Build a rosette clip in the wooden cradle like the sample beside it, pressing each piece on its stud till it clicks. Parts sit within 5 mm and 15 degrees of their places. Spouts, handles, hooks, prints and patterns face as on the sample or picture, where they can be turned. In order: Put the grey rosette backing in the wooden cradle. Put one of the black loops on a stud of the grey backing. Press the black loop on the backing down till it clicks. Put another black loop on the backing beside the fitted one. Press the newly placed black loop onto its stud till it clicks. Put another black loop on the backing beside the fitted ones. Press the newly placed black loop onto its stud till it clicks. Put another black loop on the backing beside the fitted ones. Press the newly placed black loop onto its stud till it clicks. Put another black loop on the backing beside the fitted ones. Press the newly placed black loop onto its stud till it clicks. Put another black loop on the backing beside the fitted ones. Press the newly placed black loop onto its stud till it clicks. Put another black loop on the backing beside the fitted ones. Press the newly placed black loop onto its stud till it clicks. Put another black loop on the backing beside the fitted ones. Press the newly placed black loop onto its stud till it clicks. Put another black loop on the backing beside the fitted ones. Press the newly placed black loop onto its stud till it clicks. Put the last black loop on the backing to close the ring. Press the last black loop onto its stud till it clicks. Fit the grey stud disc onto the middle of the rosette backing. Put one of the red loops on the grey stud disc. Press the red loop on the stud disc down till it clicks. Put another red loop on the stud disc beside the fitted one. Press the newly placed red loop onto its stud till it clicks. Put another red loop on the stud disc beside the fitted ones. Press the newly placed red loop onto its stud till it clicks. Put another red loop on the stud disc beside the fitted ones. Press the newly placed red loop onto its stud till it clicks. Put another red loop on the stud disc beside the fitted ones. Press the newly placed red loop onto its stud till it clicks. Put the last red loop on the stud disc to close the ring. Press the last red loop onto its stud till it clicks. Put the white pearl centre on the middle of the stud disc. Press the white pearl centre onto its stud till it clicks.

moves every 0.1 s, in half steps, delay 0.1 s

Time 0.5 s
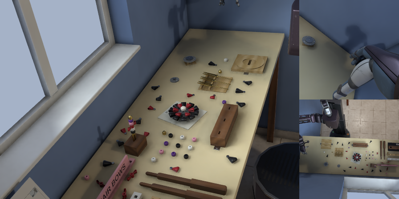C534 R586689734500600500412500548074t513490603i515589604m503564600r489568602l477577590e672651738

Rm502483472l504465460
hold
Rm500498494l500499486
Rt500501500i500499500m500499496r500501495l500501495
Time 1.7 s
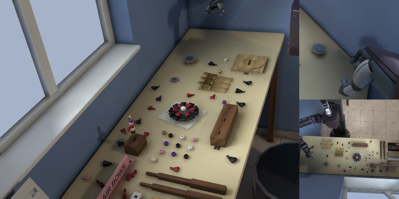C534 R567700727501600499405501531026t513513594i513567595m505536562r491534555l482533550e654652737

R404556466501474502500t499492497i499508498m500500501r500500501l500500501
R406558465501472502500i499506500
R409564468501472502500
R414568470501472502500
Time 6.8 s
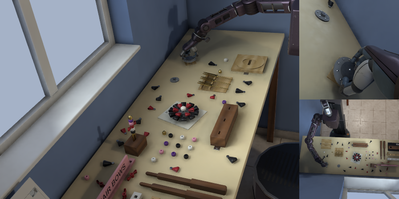C534 R527751710500600500401500485024t513514591i513564591m505536560r492534553l482533548e613687717

R501480497
R501476497
R501472497
R503468501
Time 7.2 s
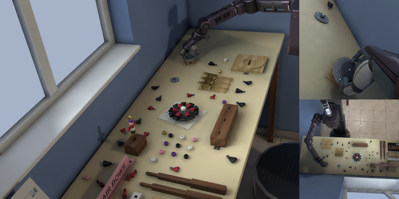C534 R527749710500600500401500485023t513514591i513564591m505536560r492534553l482533548e613685718

R514458520500504500500
R530450546500508500500
R548452570500512500500
R557460583500512500500e557470549
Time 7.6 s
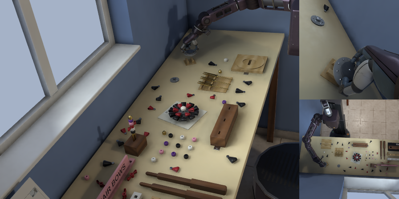C534 R529742714500600500401500487023t513514591i513564591m505536560r492534553l482533548e616680722

R553472578500512500500
R541478559500508500500
R523486532
R509494512501502497500
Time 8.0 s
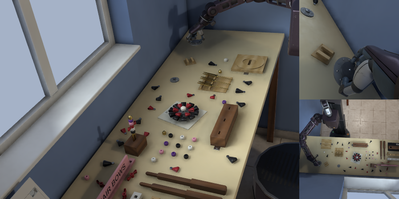C534 R539735729499600500400499495023t513514591i513564591m505536560r492534553l482533548e627676730

R501498497
hold
hold
B499502499
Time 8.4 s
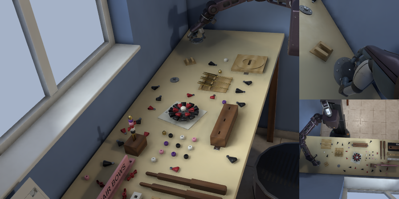C534 R540735730500600500400500496023t513514591i513564591m505536560r492534553l482533548e628675731

B495507497
B489515494
B483524490
R501494491501500502500 B478532487
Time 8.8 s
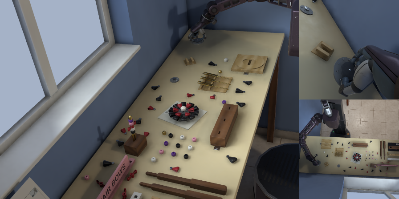C534 R541735729501600500400501497023t513514591i513564591m505536560r492534553l482533548e629675728

B474539484
R501500497 B470546482
B466551479
B463555478
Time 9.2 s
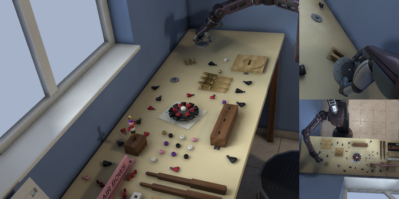C534 R547735715500600500400500501023t513514591i513564591m505536560r492534553l482533548e635675711

B461558477
B460561476
B459562475
B461560475
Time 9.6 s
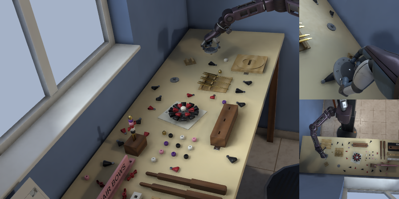C534 R555735697500600500400500507023t513514591i513564591m505536560r492534553l482533548e643675684

B461558476
B464555477
B466551479
B469546481
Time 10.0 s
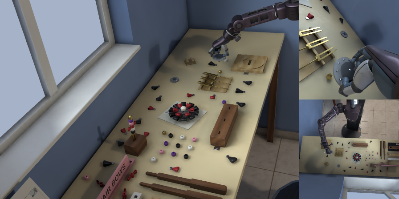C534 R563735672500600500401500514023t513514591i513564591m505536560r492534553l482533548e650676657

B473538485
B478532487
B484525490
B489516493
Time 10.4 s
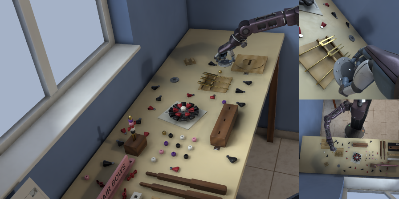C534 R568735657500600500402500519023t513514591i513564591m505536560r492534553l482533548e653676637

B495507497
hold
hold
hold
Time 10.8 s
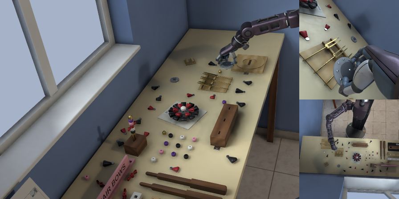C534 R569735653500600500402500520023t513514591i513564591m505536560r492534553l482533548e654676632

hold
hold
hold
hold
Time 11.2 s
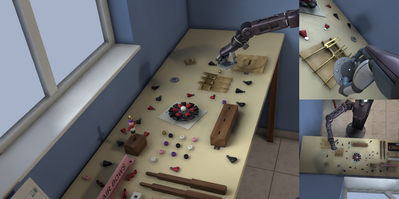C534 R568735653500600500402500520023t513514591i513564591m505536560r492534553l482533548e654676632

R522502518500504500500
R544504537500508500500
R570506561500510500500
R582506572500512500500
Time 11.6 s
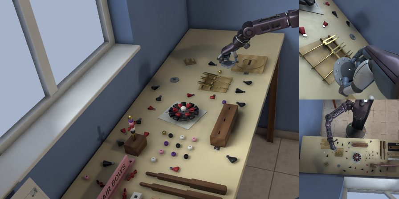C534 R572735657500600500403500523023t513514591i513564591m505536560r492534553l482533548e657676633

R590508579500514500500e560506512
R590512579502516499500
R587518578502516499500
R583524573500514500500
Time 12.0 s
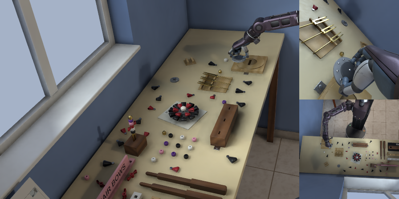C534 R589738672500600500405500531023t513514591i513564591m505536560r492534553l482533548e668678635

R567538558500512500500
R544544537502510499500
R519532516
hold
